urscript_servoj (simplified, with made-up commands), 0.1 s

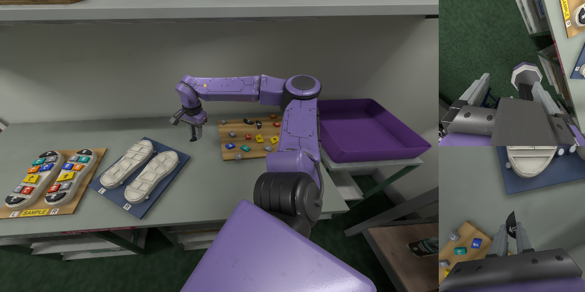R joints 137 74 40 105 69 101 -104, 468 -408 933, 0 0 -100, 99 13 0, 21. L joints 152 52 44 92 -15 -120 69, 484 332 1131, 0 0 -100, 0 -100 0, 94. Torso joints 702. Base. Head -54 48. Camera 96 -64 1416, 39 -54 -75, -81 -59 0
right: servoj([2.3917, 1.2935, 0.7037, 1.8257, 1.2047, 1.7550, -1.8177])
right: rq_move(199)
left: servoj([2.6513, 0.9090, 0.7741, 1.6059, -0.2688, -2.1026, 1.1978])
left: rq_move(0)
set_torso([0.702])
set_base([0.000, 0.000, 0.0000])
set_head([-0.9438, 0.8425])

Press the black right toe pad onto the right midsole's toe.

right: servoj([2.3327, 1.1669, 0.7323, 1.8137, 1.3050, 1.6688, -2.1497])
right: rq_move(255)
set_base([0.000, 0.000, 0.0003])
